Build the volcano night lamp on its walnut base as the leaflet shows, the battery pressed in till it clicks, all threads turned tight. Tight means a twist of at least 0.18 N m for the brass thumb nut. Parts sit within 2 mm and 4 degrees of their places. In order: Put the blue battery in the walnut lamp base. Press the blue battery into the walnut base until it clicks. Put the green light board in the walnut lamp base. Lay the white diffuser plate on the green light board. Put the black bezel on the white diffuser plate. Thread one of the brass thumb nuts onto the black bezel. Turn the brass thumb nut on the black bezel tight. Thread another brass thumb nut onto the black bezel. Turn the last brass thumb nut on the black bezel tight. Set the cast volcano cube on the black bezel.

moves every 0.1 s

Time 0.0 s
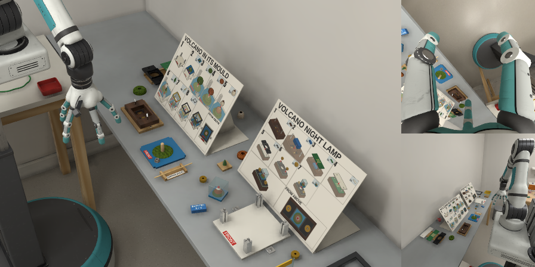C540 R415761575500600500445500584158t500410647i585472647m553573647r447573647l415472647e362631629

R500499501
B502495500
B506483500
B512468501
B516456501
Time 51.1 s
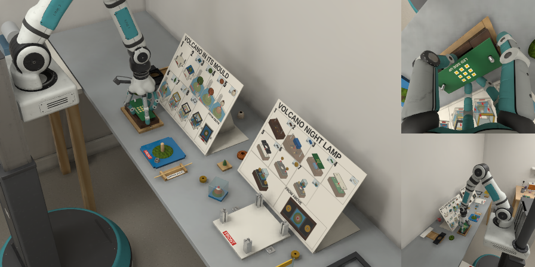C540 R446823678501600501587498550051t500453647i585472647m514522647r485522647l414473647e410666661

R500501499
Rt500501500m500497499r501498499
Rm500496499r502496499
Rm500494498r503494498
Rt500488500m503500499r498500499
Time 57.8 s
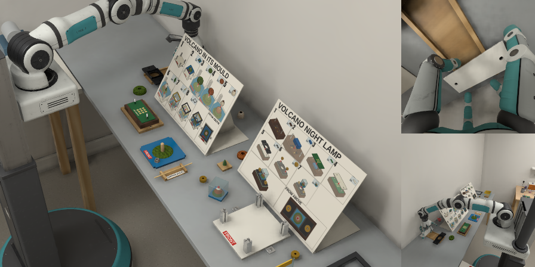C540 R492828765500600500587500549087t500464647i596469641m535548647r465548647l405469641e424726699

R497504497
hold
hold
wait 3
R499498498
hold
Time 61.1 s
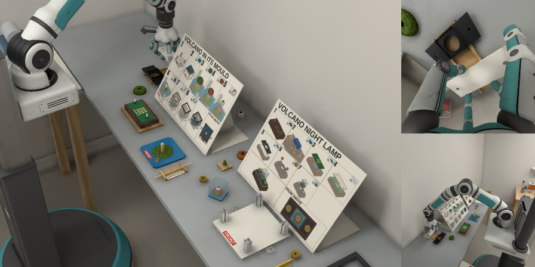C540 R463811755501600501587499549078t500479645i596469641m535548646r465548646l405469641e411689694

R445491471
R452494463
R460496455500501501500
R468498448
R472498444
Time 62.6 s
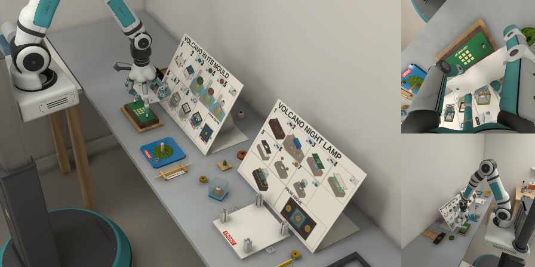C540 R447808678500600501588500547078t500479645i596469641m535548646r465548646l405469641e399658655

R508498481
R504499492
hold
hold
R499499499
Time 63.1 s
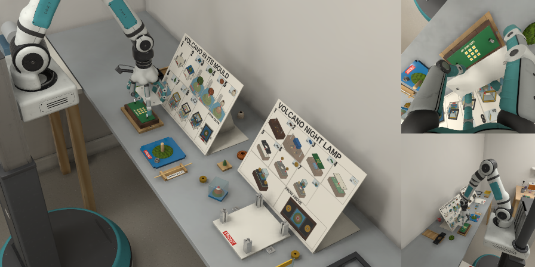C540 R450807673500600500588500547078t500479645i596469641m535548646r465548646l405469641e399658653

hold
hold
R495503498
R487509497500501499500
R482516496
R482520496
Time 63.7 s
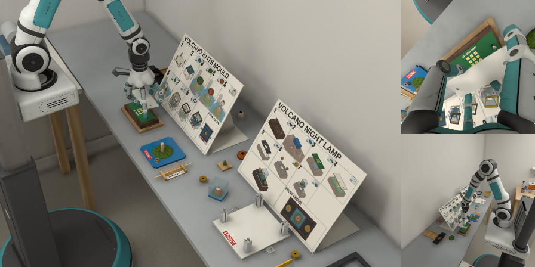C540 R445811672501600500589499546078t500479645i596469641m535548646r465548646l405469641e400659654

R488518497
R494511498
R498505499
R500503499
R500502499
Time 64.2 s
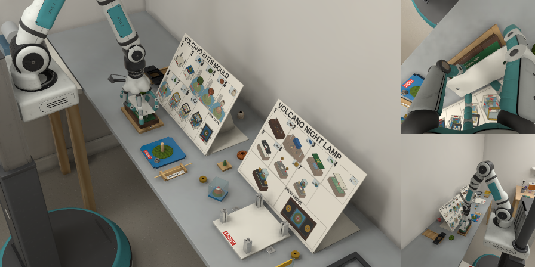C540 R442817672501600500589499546078t500479645i596469641m535548646r465548646l405469641e404661656

R500502499
R499502499
R499502499
hold
hold
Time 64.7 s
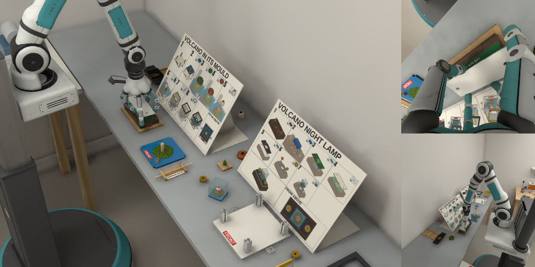C540 R442818672501600500589499546078t500479645i596469641m535548646r465549646l405469641e405662656

hold
R500500499500499500500
R500500500
hold
R499500500
R498500499
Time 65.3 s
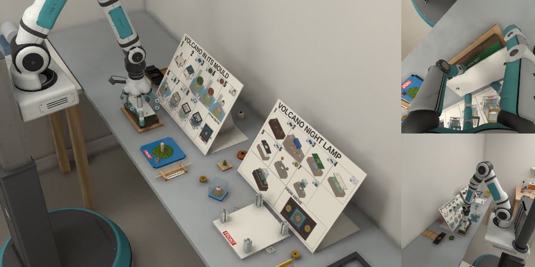C540 R443819672501600500588499547078t500479645i596469641m535548646r465548646l405469641e405662656

hold
R499500498
hold
R500500498
R500500499
hold
R500499500
hold
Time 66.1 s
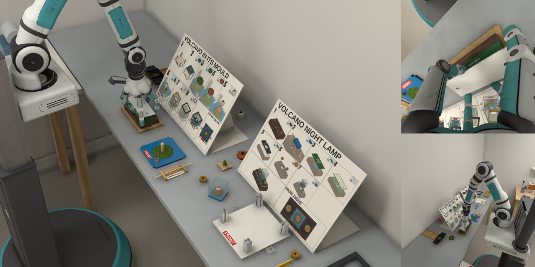C540 R443819672501600500588499547078t500479645i596469641m535548646r465548646l405469641e405662656

hold
R499500499
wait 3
R500499499499500500500
R500499500
hold
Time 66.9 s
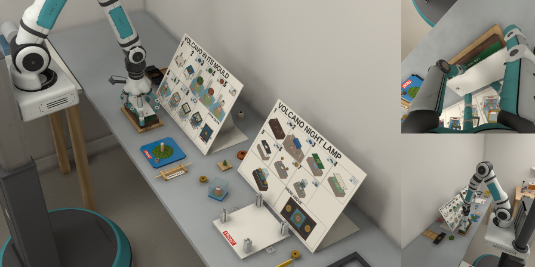C540 R443819672501600500588500547078t500479645i596469641m535548646r465548646l405469641e405662657

R499500500
R498500499
R498500498
hold
R499500498
R500500498
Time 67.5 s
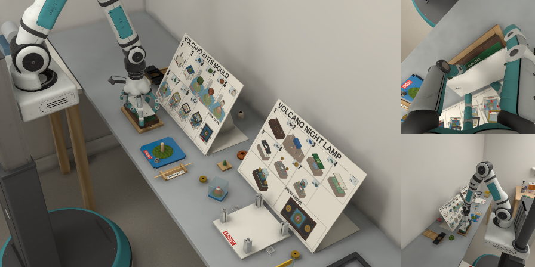C540 R442819672501600500588499547078t500479645i596469641m535548646r465548646l405469641e405662656

R501500498
R501499500
hold
hold
R498500499
hold
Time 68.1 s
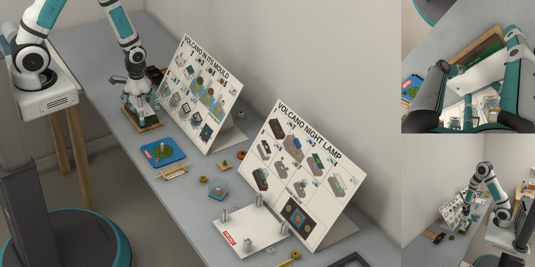C540 R443819672501600500588500547078t500479645i596469641m535548646r465548646l405469641e405662657

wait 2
R500500499
R501500500
R500499500
R498499500
R497500499
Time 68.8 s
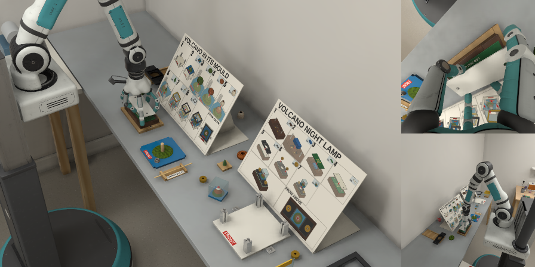C540 R443819672501600500588500547078t500479645i596469641m535548646r465548646l405469641e405662657

R497500498
R498499497
R500499497
R501499498
R502499499
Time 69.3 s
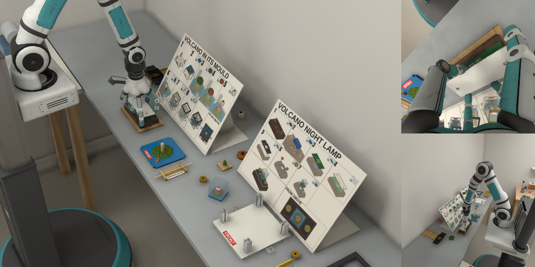C540 R442819671501600499588500547078t500479645i596469641m535548646r465549646l405469641e405662656

R502499500
R501499501
R499499500
R498500499
hold
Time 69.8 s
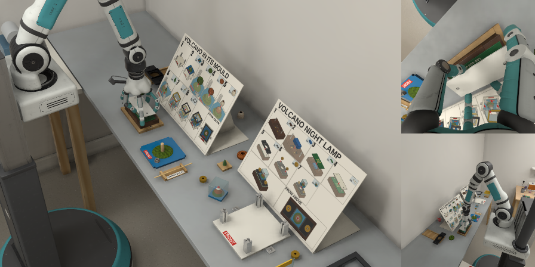C540 R443819672501600499588500547078t500479645i596469641m535548646r466549646l405469641e405662657

hold
hold
R499503499
R499507499
R500508499501500500500
R500507499
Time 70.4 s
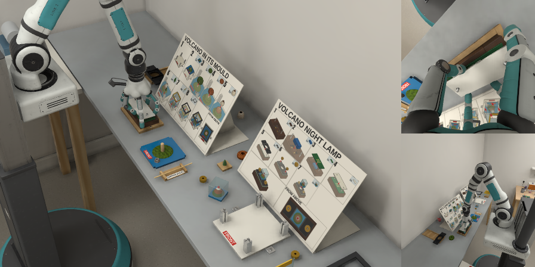C540 R442822672501600500588500547078t500479645i596469641m535548646r466548646l405469641e408664657

R499506499
R499504499
hold
Rt500501502m499500501r499499501
Rt500502503
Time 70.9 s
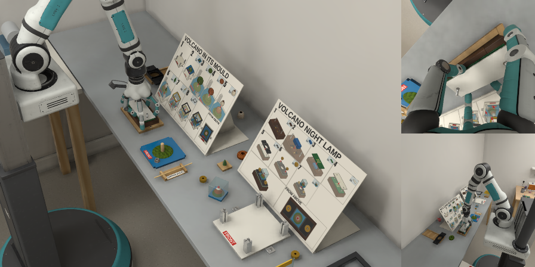C540 R442823672501600500588499547078t500479646i596469641m535548646r465549646l405469641e409665658

Rt500505503m498500502r499498502
Rt500493502m502504501r496503501
Rt500488499m505506500r494504500
Rt500490497m506505499r494505498
R499502499t500490497m502501499r499502499
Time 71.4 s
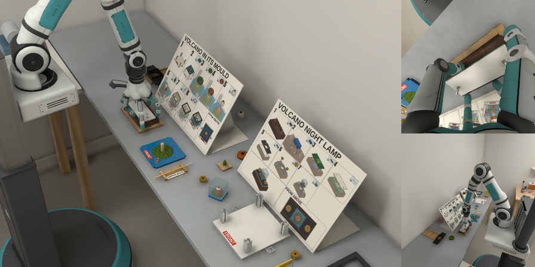C540 R443823672501600500588499547093t500471647i596469641m539555647r460554647l405469641e409665658

Rt500495498m499498499r502500499
Rt500500501r505498499
Rt500503502r508497500
Rm498498500r508496500
Rm498497500r506496501
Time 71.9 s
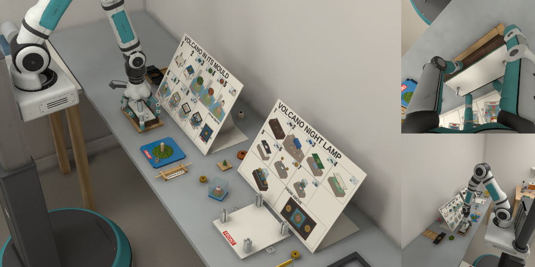C540 R443824672501600500588499547090t500470647i596469641m538553646r465553646l405469641e409665658

Rm497497501r503497502
Rm497496501r498498502
Rr494500502
Rm499496500r490502501
R499499499m500498500r493504500
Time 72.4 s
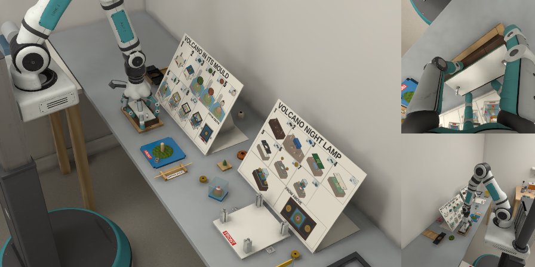C540 R442823672502600500588498547087t500470647i596469641m536550647r464551648l405469641e409665658

R499489499m501501500r500500499
R499477499t500499500m501503500r506499499
R496465503t500492500i495502503m503506500r502501500l504501503
R491459509t500488500i493502504m504505500r498502500l507502504
R480465524500499500500t500487500i492503504m503503500r497501500l507503504
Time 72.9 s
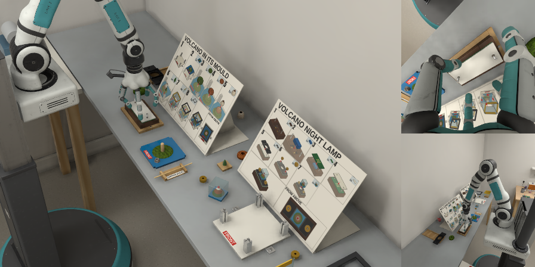C540 R441812673501600500588499547094t500466647i593470643m538554647r464553647l407469643e397657654

R470475538t500488500m501500500r499499500l506502503
R472484549500499501500t500489500i496501502m499498500r500498500
R481490555t500489500r501498500
R494497559t500490500m498498500l502501501
R505502560i498501500m498498499r502498499l502501500
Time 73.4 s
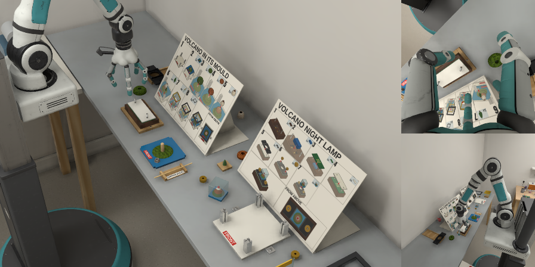C540 R430802699501600499588499548108t500445647i586472647m539554647r462552647l414472646e387655661

R515507559501499501500i498501500m498497500r502497499l503501500
R521510557501499501500i498501500l503501500
R525513554i498501500m499497500r502498500l502501500
R526514552i498501500m498497500r502498500l502501500
R524513547501499500500i498501500l502501500
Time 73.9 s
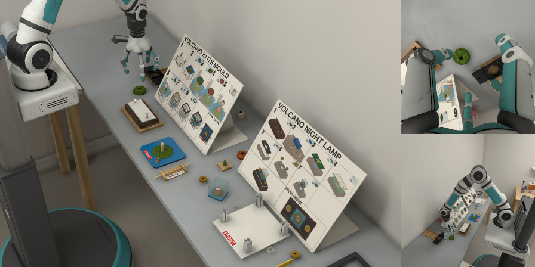C540 R440807727500600499587501549104t500442647i582473647m537550647r465549646l418473647e397668680

R521511541i498501500m498498500l503501500
R516508531i497501500m499498500
R512505522l502501500
R506502511i498501500m499499500l502500500
R502500503i498500500l503501500
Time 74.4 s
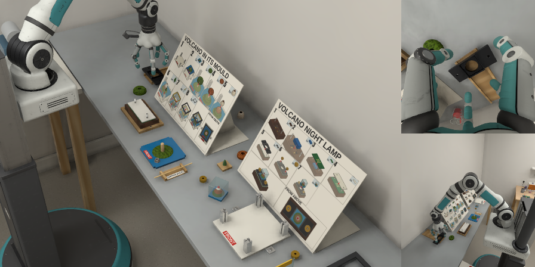C540 R449812745500600499587501550101t500442647i578475647m535547647r466547646l422475647e403678689

Ri497501500
Rl503501500
Ri497501500
Rl503501500
Ri497501500
Rt500505500i502499501m493491500r507491500l498499501
Ri502499501m492489500r508489500l498499501
Ri503499501m492489500r507490500l498499501
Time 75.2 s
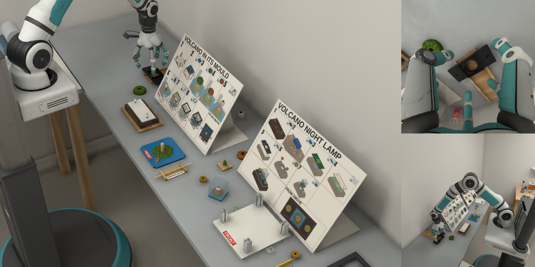C540 R449812745500600500587500550088t500445647i575475648m529541647r471541647l425476648e403678689

Ri504499500m495492500r505492500l496499500
Ri505498500l496499500
Ri505498499r502497500l495499500
Ri505498499l495498500
Ri505499499l495498499
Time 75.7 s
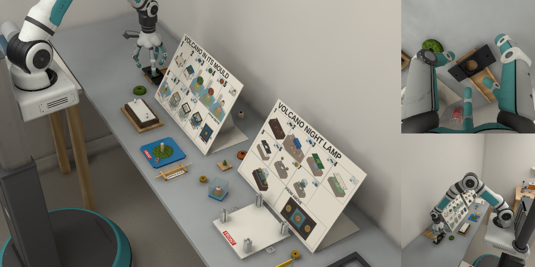C540 R449812745500600500587500550075t500447647i582473647m524533647r476533647l418474648e403678689

Rl496499499
hold
hold
R506508502
R513517506
R514523506
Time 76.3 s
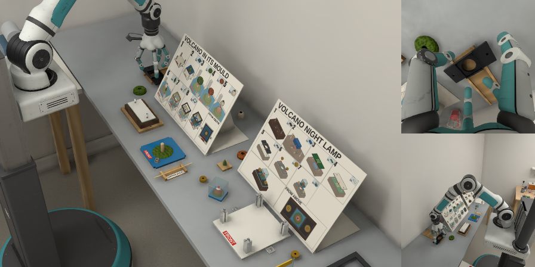C540 R452817747500600500587500550074t500447647i586472647m524533647r476533647l415473647e405681691

R510523504
R504522501501501500500
R500520499
R498515498
R497509498
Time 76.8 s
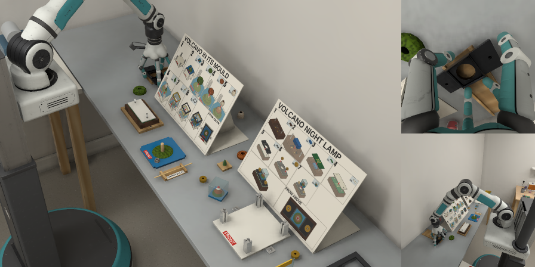C540 R454828748499600500587500549074t500447647i586472647m524533647r476533647l415473647e409689695

R497504497
R498500498
hold
hold
Rt500512500
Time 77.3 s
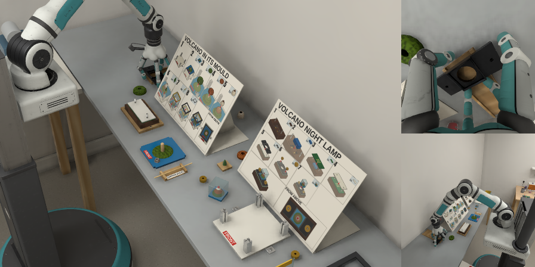C540 R453828748500600500587500549074t500447647i586472647m524533647r476533647l415473647e409690695

Rt500517500
hold
hold
Rt500505499
Rt500506498m499500499
Rt500507498m499499499r500499500
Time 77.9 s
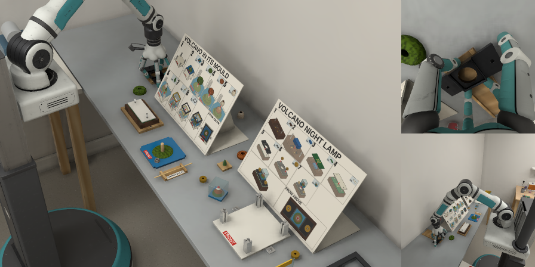C540 R453828748500600500587500549065t500463647i586472647m524534647r476534647l415473647e409690695

Rt500507497r501497500
Rm499496499r501496500
Rm499495499r501495500
Rt500505498m499493499r502494499
hold
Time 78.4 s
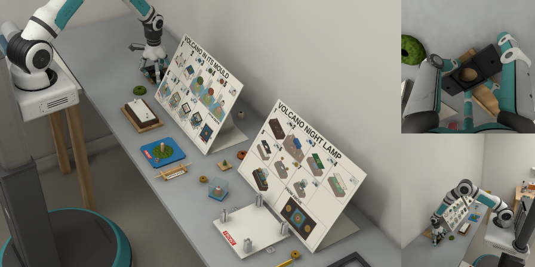C540 R453828748500600500587500549064t500464646i586472647m524534647r476534647l415473647e409690695

R500497499
R500488499
R499476498
R495466493
R490460486
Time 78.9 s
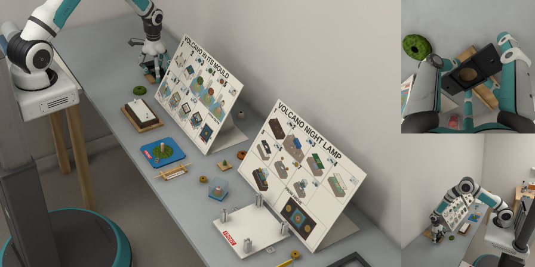C540 R453820747500600500587500549063t500463646i586472647m524533647r476533647l415473647e407684692

R481462474
R474467463500499500500
R471473455
R474477451
R482485446
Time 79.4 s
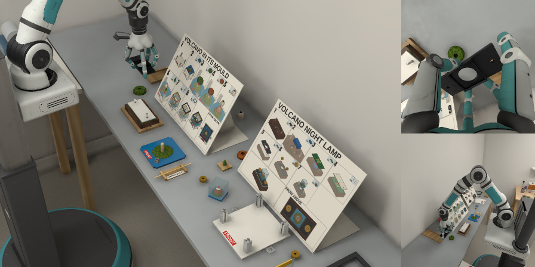C540 R440804728500600501587499550063t500463646i586472647m524533647r476533647l415473647e395665677

R490492442
R497498440
R503501441500500500500
R513505443
R521509447
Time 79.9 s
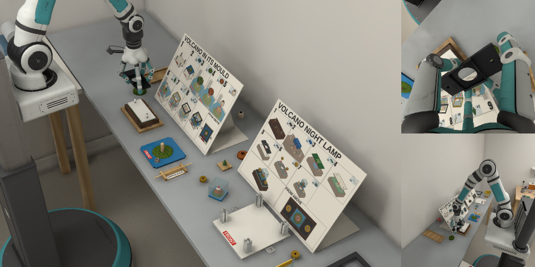C540 R439803701500600502587499550063t500463646i586472647m524533647r476533647l415473647e393657662

R525512454
R524511461
R520508470
R514506478499499499500
R508503488
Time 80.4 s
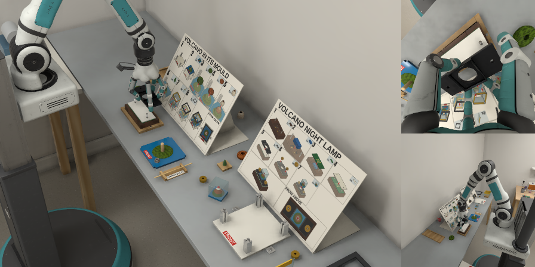C540 R451809679500600501586499550063t500463646i586473647m524533647r476533647l415473647e401660656

R503500496500500499500
R500499499
hold
hold
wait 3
R500499500
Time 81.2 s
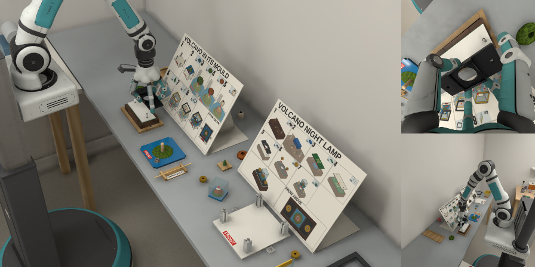C540 R452809678501600501586499550063t500463646i586473647m524533647r476533647l415473647e402660656

hold
hold
hold
R491503497500501500500
R483508496499502500500
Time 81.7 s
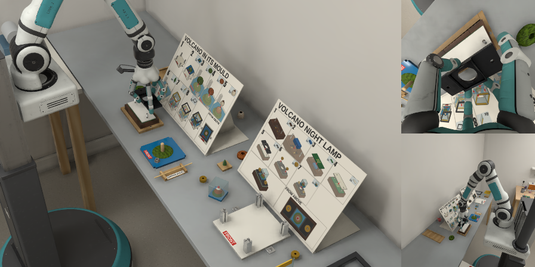C540 R449810678501600501587499549063t500463646i586473647m524533647r476533647l415473647e402660656

R481511496499502499500
R484512497500501499500
R490510497
R496506498
R499503499
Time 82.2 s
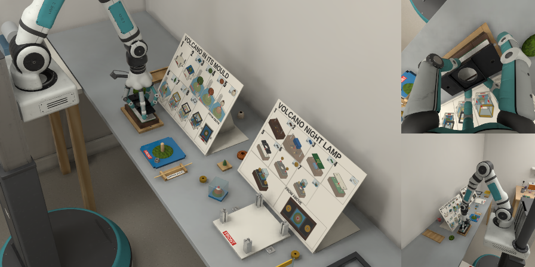C540 R444816677502600500588498548063t500463646i586473647m524533647r476533647l415473647e403661658

R499503499
R499502499
R500502499
R500501499
R500501499
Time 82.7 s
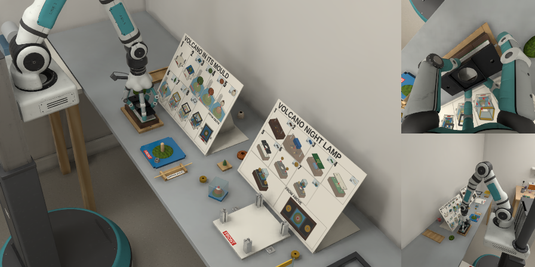C540 R444817677502600501588498548063t500463646i586473647m524533647r476533647l415473647e404662658

hold
hold
hold
R499503498
R499506498
R499507499
